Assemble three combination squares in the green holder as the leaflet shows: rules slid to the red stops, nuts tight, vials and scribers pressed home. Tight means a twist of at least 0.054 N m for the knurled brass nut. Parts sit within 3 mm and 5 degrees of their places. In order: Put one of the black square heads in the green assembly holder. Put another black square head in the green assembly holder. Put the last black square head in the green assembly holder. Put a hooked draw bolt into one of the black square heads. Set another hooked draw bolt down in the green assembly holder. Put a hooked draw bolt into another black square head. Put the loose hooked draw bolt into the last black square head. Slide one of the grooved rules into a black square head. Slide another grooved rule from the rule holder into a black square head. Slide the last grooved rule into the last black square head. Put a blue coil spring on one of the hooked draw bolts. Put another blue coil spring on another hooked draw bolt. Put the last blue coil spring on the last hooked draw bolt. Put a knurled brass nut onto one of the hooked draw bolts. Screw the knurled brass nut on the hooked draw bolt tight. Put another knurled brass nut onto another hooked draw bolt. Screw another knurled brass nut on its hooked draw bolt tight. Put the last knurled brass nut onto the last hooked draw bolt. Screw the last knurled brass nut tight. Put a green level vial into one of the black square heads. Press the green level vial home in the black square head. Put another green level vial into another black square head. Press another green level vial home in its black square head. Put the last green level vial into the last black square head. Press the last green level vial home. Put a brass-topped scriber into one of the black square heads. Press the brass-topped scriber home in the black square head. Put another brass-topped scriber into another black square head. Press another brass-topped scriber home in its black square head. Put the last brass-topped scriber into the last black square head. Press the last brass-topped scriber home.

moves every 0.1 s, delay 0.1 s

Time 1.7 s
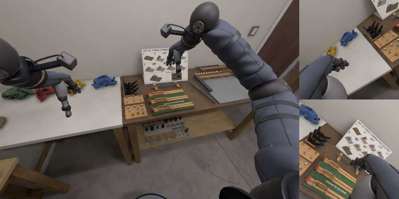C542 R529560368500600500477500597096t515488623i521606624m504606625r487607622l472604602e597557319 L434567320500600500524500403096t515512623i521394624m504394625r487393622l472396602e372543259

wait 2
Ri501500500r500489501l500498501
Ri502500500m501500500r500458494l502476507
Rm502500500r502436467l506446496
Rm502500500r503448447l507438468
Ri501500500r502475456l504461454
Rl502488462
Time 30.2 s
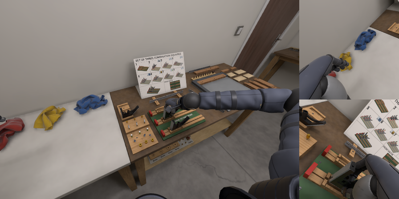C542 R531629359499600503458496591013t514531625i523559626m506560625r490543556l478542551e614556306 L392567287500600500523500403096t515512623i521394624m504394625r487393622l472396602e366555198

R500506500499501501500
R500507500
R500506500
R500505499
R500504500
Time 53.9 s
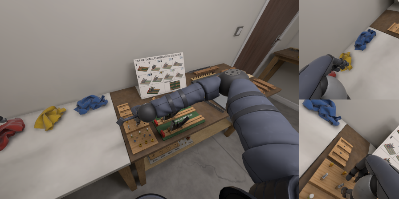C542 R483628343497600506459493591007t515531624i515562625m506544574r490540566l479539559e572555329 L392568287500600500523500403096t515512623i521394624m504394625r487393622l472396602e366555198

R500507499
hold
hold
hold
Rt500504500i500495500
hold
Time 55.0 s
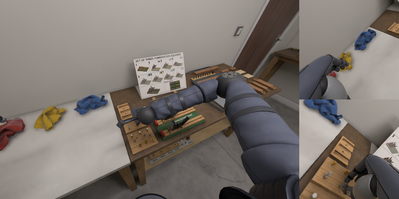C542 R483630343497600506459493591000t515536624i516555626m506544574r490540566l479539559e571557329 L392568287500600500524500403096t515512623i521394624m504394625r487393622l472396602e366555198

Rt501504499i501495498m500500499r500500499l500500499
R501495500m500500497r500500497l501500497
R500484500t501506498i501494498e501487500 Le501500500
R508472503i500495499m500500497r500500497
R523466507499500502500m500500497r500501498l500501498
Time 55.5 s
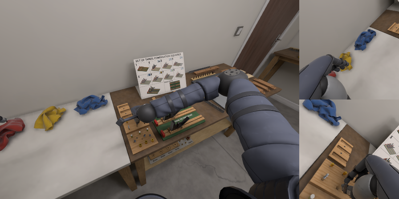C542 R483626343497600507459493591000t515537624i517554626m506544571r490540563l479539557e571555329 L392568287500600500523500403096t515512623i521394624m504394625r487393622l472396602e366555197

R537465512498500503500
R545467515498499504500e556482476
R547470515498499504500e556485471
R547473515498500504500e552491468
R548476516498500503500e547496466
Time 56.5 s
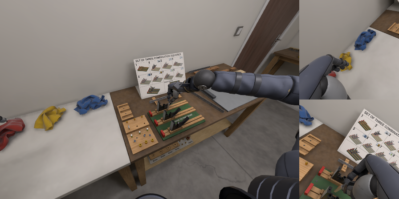C542 R531602359483599500459493591000t515537624i516554626m506544569r490541561l479540555e618547300 L392568287500600500523500403096t515512623i521394624m504394625r487393622l472396602e366555198

R511532504499500502500
R503517501
hold
hold
hold
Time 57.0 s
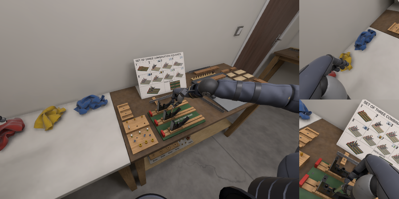C542 R536611361481598499459493591000t515537624i516554626m506544569r490541562l479540555e622551296 L392568287500600500523500403096t515512623i521394624m504394625r487393622l472396602e366555198

hold
R500501500504495502500t499504499i501494498r500501499
R500503499507491505500
R501506498505493504500
R501508499
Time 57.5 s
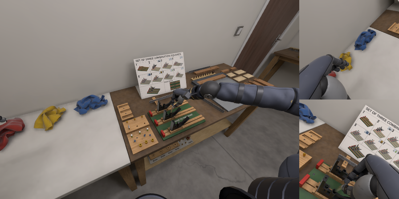C542 R536612360477597503452486587000t514537624i516553626m506544569r490542561l479540555e624552294 L392568287500600500523500403096t515512623i521394624m504394625r487393622l472396602e366555198

R500508500
R499505500
R497503499502500496500
R495502497504500492500t502505499
R493502496504500491500
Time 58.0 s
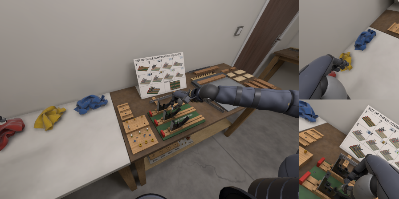C542 R535615360480598505451485586000t514536624i516553626m506544569r490542561l479540555e623553294 L392568287500600500524500403096t515512623i521394624m504394625r487393622l472396602e366555198

R493502497504500491500
R496502498
R499502499501500498500
hold
hold
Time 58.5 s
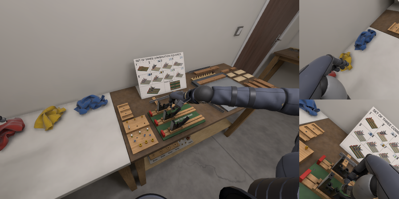C542 R533615359490599510449486585000t515536625i516553626m506544569r490542561l479540555e621553298 L392568287500600500523500403096t515512623i521394624m504394625r487393622l472396602e366555198

R501506500
R501510500
R501510500t500506498
R500508500t500503499
R500512500t500503499
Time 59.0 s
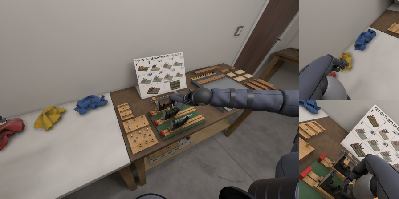C542 R534619359490599510449486585000t515539624i517551625m506544569r490542561l479540555e621553298 L392568287500600500524500403096t515512623i521394624m504394625r487393622l472396602e366555198

R500516500
R500513500
R501508500
hold
hold
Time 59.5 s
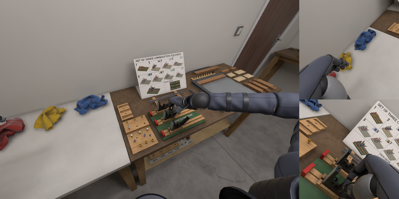C542 R533624359490599510449486585000t515539624i517551625m506544568r490542561l479540555e620556299 L392568287500600500523500403096t515512623i521394624m504394625r487393622l472396602e366555198

hold
Rt500500499i500501500m500500501r500499501l500500501
Rt500496500i499507500m500500504r500500502l500499502
Rt500493500i499512500m500500506r500501503l500499504
Rt500493501i498512501r500500503l501499503
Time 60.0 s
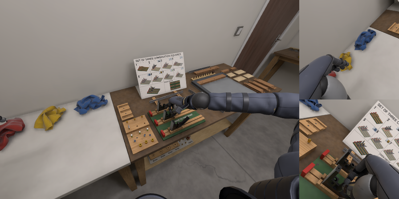C542 R533624359490599510449486585000t515537624i517553625m506544571r490541562l478540557e620556299 L392568287500600500523500403096t515512623i521394624m504394625r487393622l472396602e366555198

Ri499511501m500500502r500500503
Ri499504500r500499503l500500501
R499501500i500501500r500499503l500500501
R499498500i500499500r500498503
R497483499i500499500e499490500
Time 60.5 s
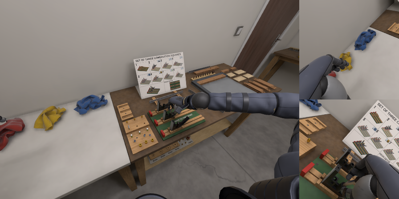C542 R534625359490599510449486585008t515531625i515564625m506544574r490541566l479539560e620556299 L392568287500600500524500403096t515512623i521394624m504394625r487393622l472396602e366555198

R492466498499501499500
R478464492499502499500r500500499
R463471487499502499500
R454483485499502498500
R450494485499502498500e460491536
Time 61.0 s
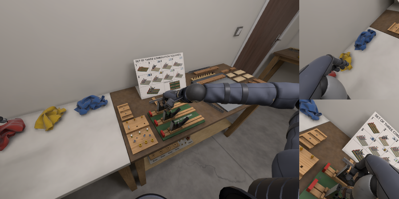C542 R522611355492599509451488587008t515531625i515563625m506544574r490540567l479539560e615551304 L392568287500600500524500403096t515512623i521394624m504394625r487393622l472396602e366555198

R449503484499502499500e454494536
R450507483499503499500e450499534
R451511483e448503530
R451514484500502499500
R452516484499502499500
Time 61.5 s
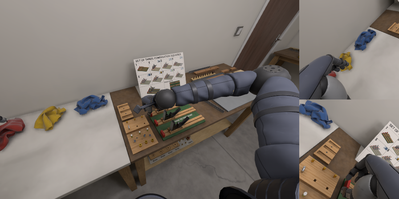C542 R495613346495600508455491589008t515531625i515563625m506544574r490540567l479539560e591548322 L392568287500600500524500403096t515512623i521394624m504394625r487393622l472396602e366555198

R453518484499502499500e443512517
R461522487499502499500e452512512
R471523490500502499500 Le500499499
R485515494
R496506497
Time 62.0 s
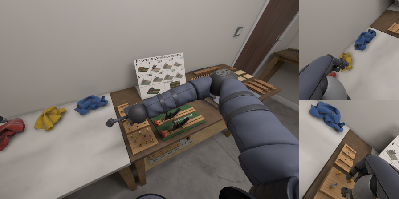C542 R474624339497600506458493591008t515531625i515563625m506544574r490540567l479539560e564555331 L392568287500600500524500403096t515512623i521394624m504394625r487393622l472396602e366554197

hold
hold
hold
hold
R496506499
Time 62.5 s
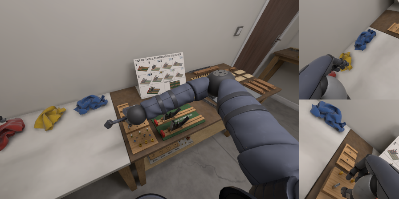C542 R474624339497600507458493591008t515531625i515563625m506544574r490540567l479539560e562556331 L392568287500600500523500403096t515512623i521394624m504394625r487393622l472396602e366555198

R493511497499501500500
R495513497
R498512498
R500508500
hold
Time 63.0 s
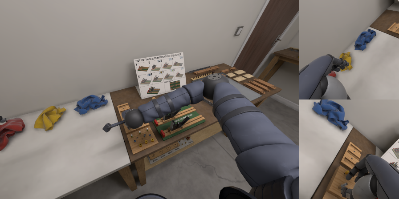C542 R472630338497600506459494591008t515531625i515563625m506544574r490540567l479539560e560560331 L392568287500600500523500403096t515512623i521394624m504394625r487393622l472396602e366555198

R501500500
hold
Rt500505500i500496500
Rt500506500
Rt500506500i501495500
Rt500506500i501495500
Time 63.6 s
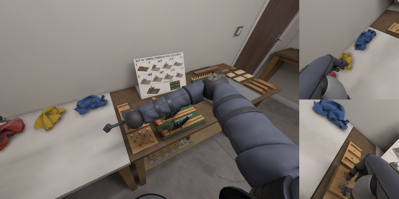C542 R472630338497600506459493591003t515534625i515561625m506544574r490540567l479539560e560560331 L392568287500600500524500403096t515512623i521394624m504394625r487393622l472396602e366555198

Rt500505500i501495500
Rt500502499i500495500
R500498500t500500499i500495500
R500489500t500506498i500497499r500501499l500500499e499491500
R502478502t500508498i501496498m500500497r500500497l500500498e504483501
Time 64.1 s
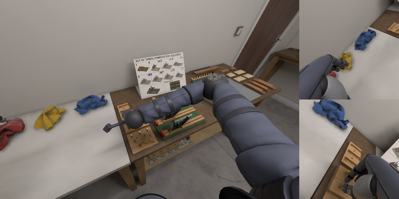C542 R472630338497600506459493591000t515537625i516555626m506544574r490540567l479539560e559560331 L392568287500600500524500403096t515512623i521394624m504394625r487393622l472396602e366555198

R514471511500500501500t501509498l501500497e520481498
R527468520499500502500i501495498m500500497r500500497e540479495
R536469526498500503500t501505499m500500497r500500497l501501498e548480490
R541473529498499503500t500505499e551485486 Le500501501
R541475530498499503500e550490483
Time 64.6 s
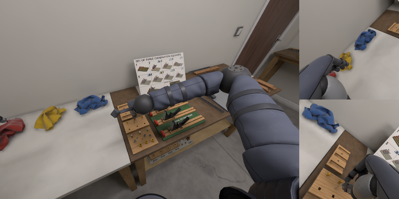C542 R482615346495600505459493591000t515540624i516556626m506544570r490540563l479539557e574550329 L392568287500600500523500403096t515512623i521394624m504394625r487393622l472396602e366555198

R541476530499500503500m500500499r500501499l500501499e546491481
R542480530499500503500e543495479
R542481532498500503500e539494478
R543484533498500503500
R544489533498500503500
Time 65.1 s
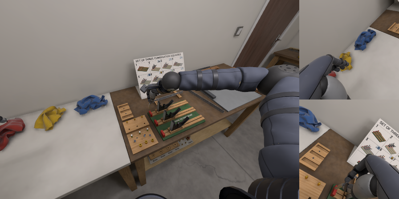C542 R504603362489599502459494591000t515540625i516556626m506544569r490541561l479541555e598546318 L392568287500600500524500403096t515512623i521394624m504394625r487393622l472396602e366555198

R544498532499500503500
R541509530499499503500
R530525522499499502500e511510492
R517534512499500502500e505511497
R506524504
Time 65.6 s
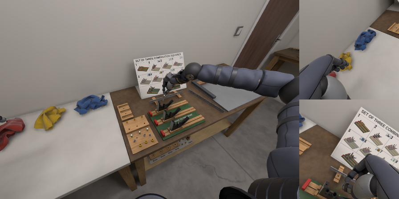C542 R525605378483599498458494591000t515540625i516556626m506544569r490541561l479541555e609550310 L392568287500600500523500403096t515512623i521394624m504394625r487393622l472396602e366555198

R501509501
hold
hold
R500500498499502499500
R501502497498504498500
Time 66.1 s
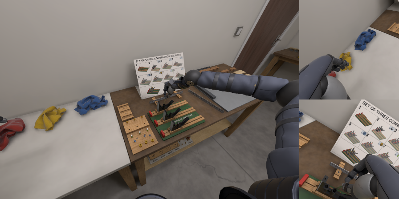C542 R527612379482598498459494591000t515540625i516556626m506544569r490541561l479541555e610553310 L392568287500600500524500403096t515512623i521394624m504394625r487393622l472396602e366555197

R500505498498504498500
R500508499
R500508500
R500506499
R497503498502499496500
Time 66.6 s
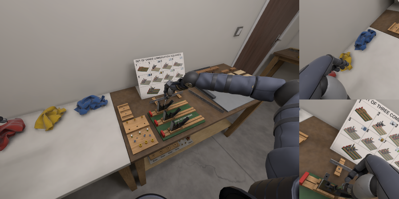C542 R528615378484599497463497593000t515540625i516556626m506544569r490541561l479541555e609553311 L392568287500600500524500403096t515512623i521394624m504394625r487393622l472396602e366555197

R495502497504499492500
R493501497504500491500
R493501497504501491500
hold
R499500499501500498500
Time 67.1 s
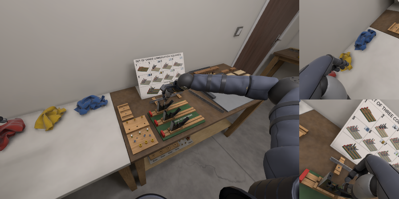C542 R525617377497600502462497593000t515540625i516556626m506544569r490541561l479541555e605552314 L392568287500600500524500403096t515512623i521394624m504394625r487393622l472396602e366555197

hold
hold
R500504499
R500508499
R501509499
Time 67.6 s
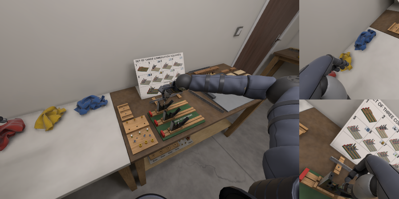C542 R525617377498600503462496593000t515540625i516556626m506544569r490541561l479541555e605553314 L392568287500600500523500403096t515512623i521394624m504394625r487393622l472396602e366555197

R501509500e500500500
R500512500
R499515501
R500513500
R500507500
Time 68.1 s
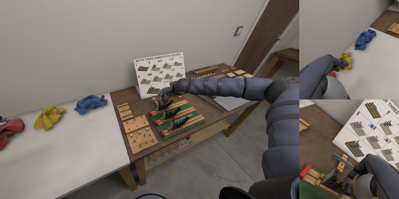C542 R525623377498600503462497593000t515540625i516556626m506544569r490541561l479541555e604554315 L392568287500600500524500403096t515512623i521394624m504394625r487393622l472396602e366555198

hold
R500500500
hold
hold
Rt501502499i501497499
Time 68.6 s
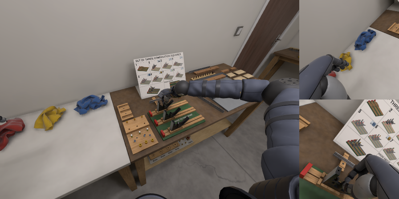C542 R525625377498600503462497593000t515540625i516556626m506544569r490541561l479541555e603555315 L392568287500600500523500403096t515512623i521394624m504394625r487393622l472396602e366555198

Rt500501500i500499500
Rt500499500i500502500
Rt500497500i500503500
Rt500496500i499504500
Rt500492500i499507500m500500501r500500501l500500501
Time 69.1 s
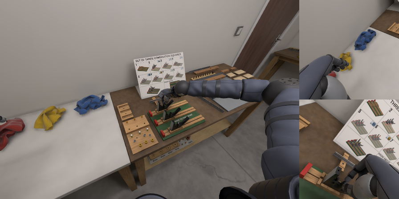C542 R525625377498600503462497593000t515538625i516558626m506544569r490541561l479541555e604555315 L392568287500600500524500403096t515512623i521394624m504394625r487393622l472396602e366555198

Ri499504500m500500502r500500502l500500502
Rr500499503
Rm500500502r500500502l500500502
Rm500500502r500500502
Rm500500502r500500502l500499501
